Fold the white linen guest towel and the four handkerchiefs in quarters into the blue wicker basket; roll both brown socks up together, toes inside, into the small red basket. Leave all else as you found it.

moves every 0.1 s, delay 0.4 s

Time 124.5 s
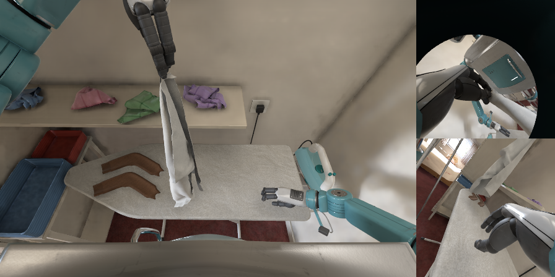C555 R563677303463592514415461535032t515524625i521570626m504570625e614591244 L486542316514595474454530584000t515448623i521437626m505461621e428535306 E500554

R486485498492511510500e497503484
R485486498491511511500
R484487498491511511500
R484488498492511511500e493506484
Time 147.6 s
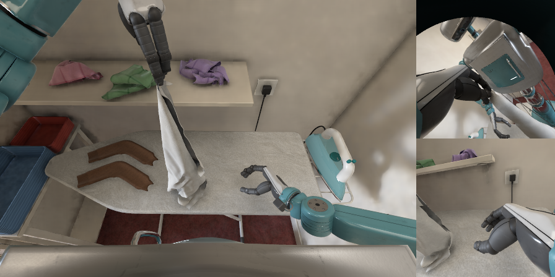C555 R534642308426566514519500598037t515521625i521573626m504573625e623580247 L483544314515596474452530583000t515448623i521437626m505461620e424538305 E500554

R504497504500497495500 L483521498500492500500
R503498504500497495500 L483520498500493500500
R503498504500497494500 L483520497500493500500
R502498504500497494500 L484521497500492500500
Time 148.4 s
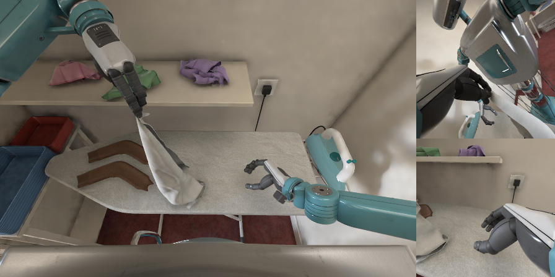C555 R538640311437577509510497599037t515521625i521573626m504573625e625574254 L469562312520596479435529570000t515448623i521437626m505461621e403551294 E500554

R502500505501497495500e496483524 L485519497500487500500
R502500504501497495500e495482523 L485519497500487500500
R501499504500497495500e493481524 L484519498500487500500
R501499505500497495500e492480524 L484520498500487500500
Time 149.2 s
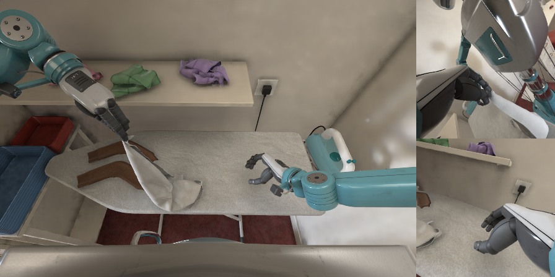C555 R540640314450586505500495600037t515521625i521573626m504573625e623561273 L455580310526596486416529546000t515447623i521437626m505461620e385556275 E500554

R500500505500496494500e482479523 L486519498500487500500
R501500506501496494500e481481521 L486518497500488500500
R502500505501497496500e484485516 L488516497500489500500
R501500504501498497500 L490514498500490500500
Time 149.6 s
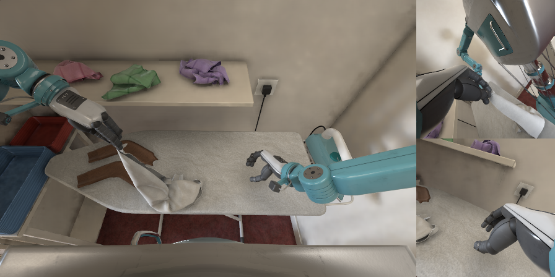C555 R540640316456590503495495600037t515521625i521573626m504573625e618552283 L449588309528596492409529528000t515447622i521438626m505461620e378555263 E500554

R501500503501498497500 L492510499500492500500
R501501502 L495507499500495500500
L497504499
L499502500500499500500
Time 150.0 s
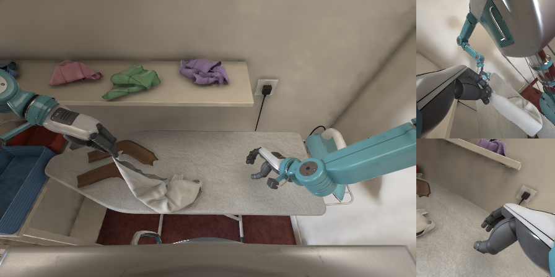C555 R541640319462593502490494599037t515521625i521573626m504573625e611544291 L443596308529596497405529511000t515447622i521438626m505461620e373552254 E500554

L500500500
hold
hold
hold
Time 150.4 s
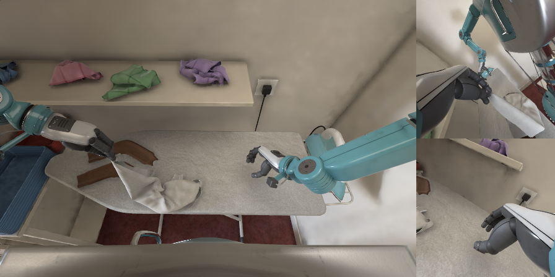C555 R542640320465594502488493599037t515521625i521573626m504573625e610543292 L440599308529596499404529503000t515446622i521439625m505461621e372550250 E500554

hold
hold
hold
hold
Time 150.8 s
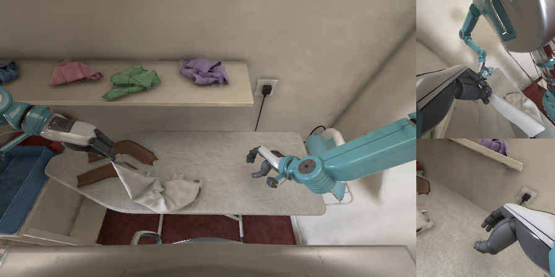C555 R542640320465594502488493599037t515521625i521573626m504573625e609543292 L440600307529596499404529503000t515446622i521439625m505461621e372550250 E500554

hold
hold
hold
hold
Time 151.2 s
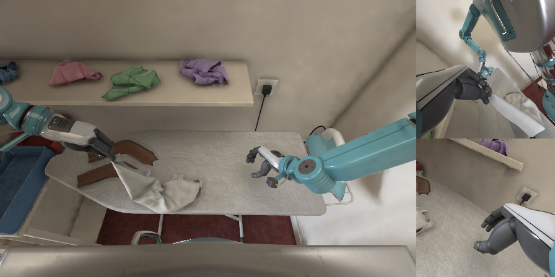C555 R542640320465594502488493599037t515521625i521573626m504573625e609543292 L440599307529596499404529503000t515446622i521439625m505461621e372550250 E500554

hold
hold
hold
R499500500500499500500
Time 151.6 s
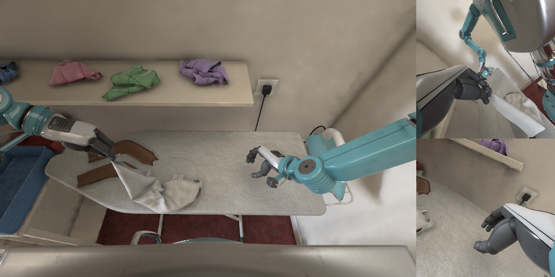C555 R542640320465593502488493599037t515521625i521573626m504573625e609543292 L440599307529596499404529503000t515446622i521439625m505461621e372550250 E500554

R493499500500497501500
R482496500501493504500
R468493499502488507500
R455489497503483510500
R445486494504478512500
R438482488504473512500
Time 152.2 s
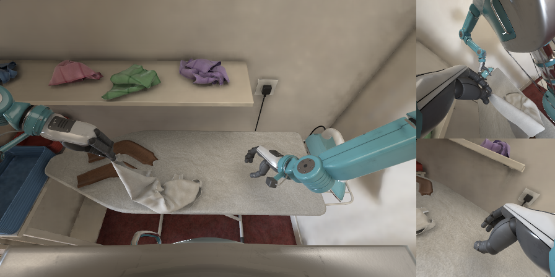C555 R539639320463593501484493599037t515521625i521573626m504573625e609543293 L440599307529596499404529503000t515446622i521439625m505461621e372550250 E500554

R436480483505470511500
R438480479507468510500
R443482476509466508500
R450486478511467504500
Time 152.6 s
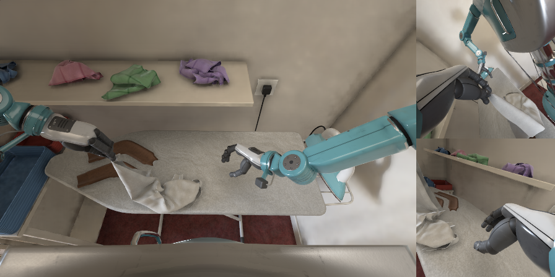C555 R518634317451587493459484590037t515521625i521573626m504573625e605547295 L440599307529596499404529503000t515446622i521439625m505461621e372550250 E500554

R459492483512470500500
R467497491514475496500e478528498
R476502501515480493500e479528495
R484507511515486489500e478526495
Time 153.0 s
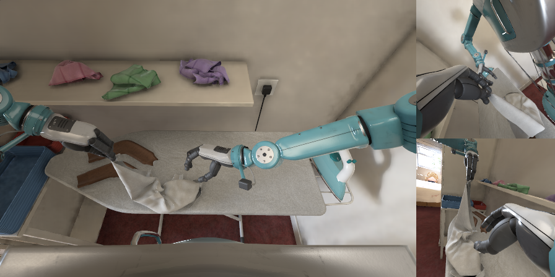C555 R492626307448582477425469558037t515521625i521573626m504573625e597555298 L440599307529596499404529503000t515446622i521439625m505461621e372550250 E500554

R490510518514491487500e478523494
R496511525512496486500e480521494
R502511528510501486500e482518493
R506511527508504486500e485516493
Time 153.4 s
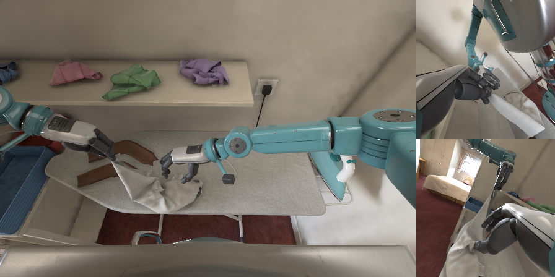C555 R479626305464591479408468521037t515521625i521573626m504573625e587567297 L440600308529596499404529503000t515446622i521439625m505461621e372550250 E500554

R509509524507505487500e487513493
R510508519505505489500e490511494
R508506514503505492500e492508495
R505504509502503495500e495505497
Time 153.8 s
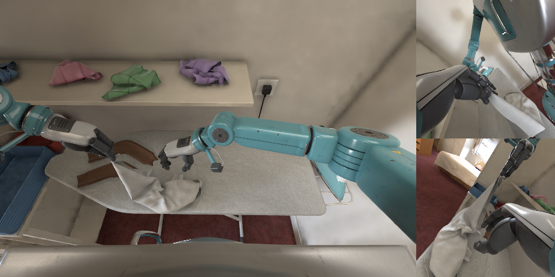C555 R479631317484599493402485513037t515521625i521573626m504573625e578576294 L441600307529596499404529503000t515446622i521439625m505461621e372550250 E500554

R503501504e498502499
R501500501
hold
hold
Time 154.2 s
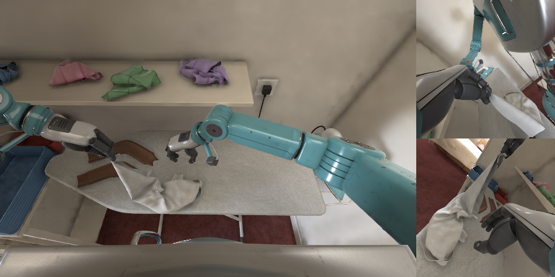C555 R484634325499600499402499520037t515521625i521573626m504573625e573581292 L440600308529596499404529503000t515446622i521439625m505461621e372550250 E500554

R500501500
R500503500e499506498 L500499500
R500507500e498513496 Le499504500
R500510500e498518496 Le499506499
R500514500e498520496 Le498509499
R500516500e498523497 Le498511499
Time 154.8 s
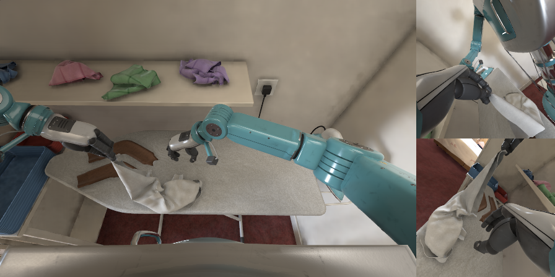C555 R484634325500600500402500520037t515521625i521573626m504573625e573581291 L440600308529596499404529503000t515446622i521439625m505461621e372550250 E500554

R500518500e498525497 Le498512500
R500518500e498525498 Le498512500
R499518500e498523498 Le499512500
R499517499e498521498 L500500500e499512500
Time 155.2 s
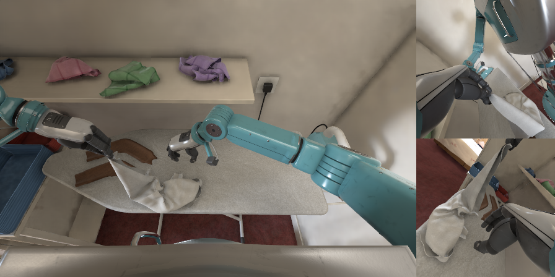C555 R484635325500600500402500520037t515521625i521573626m504573625e572584289 L440595307529596500404529503000t515446622i521439625m505461621e371548249 E500554

R500514500e498519498 Le499510500
R501510500e498515498 L500501500e499508500
R500506500e498510498 Le500506500
R500503500e498505498
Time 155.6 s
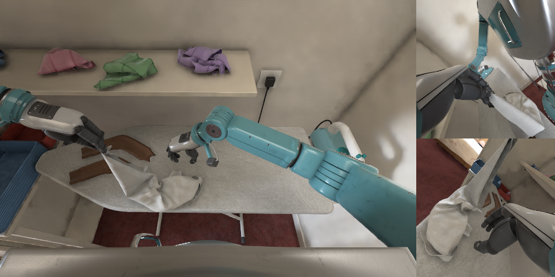C555 R484634324499600500402500520037t515521625i521573626m504573625e571586287 L440587306529596499404529503000t515446622i521439625m505461621e371545248 E500554

Re499502499
hold
hold
hold
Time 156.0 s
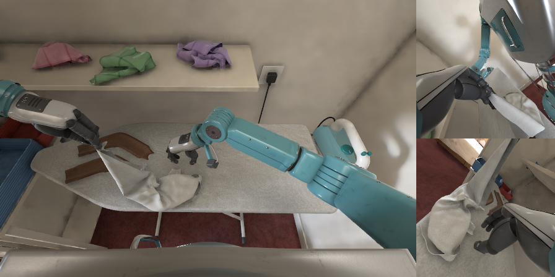C555 R484634323499600500402499520037t515521625i521573626m504573625e570588285 L440582305529596499404529502000t515446622i521439625m505461621e370544247 E500554

R499502500t500503500i500498500m500498500
R497504500t500505500i500494500m500495500 L500500500
R494506500500501499500t500505500i500495500
R493507500t500505499i500497499m500499500
R492509500500500500500t501512497i500493498m500497499
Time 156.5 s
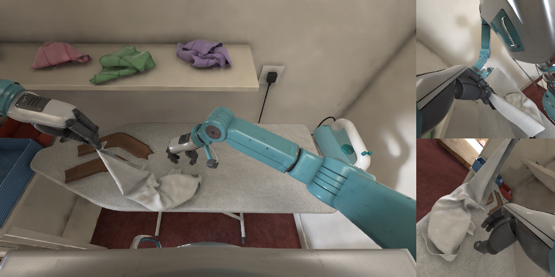C555 R484634323500600500402500520037t515521625i521573626m504573625e570588285 L440582305529596499404529503000t515446622i521439625m505461621e370544247 E500554

R491511501t500501500i500499500m500499500
R490511501t500498501i500501501
R490511501
R489511500
